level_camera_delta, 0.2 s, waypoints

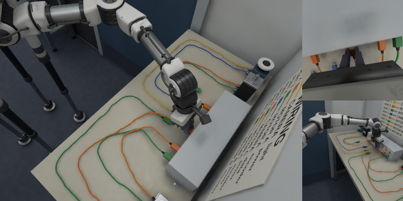R 170 693 292, 25 94 -21, -64 0 -77, 16. Camera 751, 4 86 50, 100 -5 0

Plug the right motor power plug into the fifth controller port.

R499500500499500499484
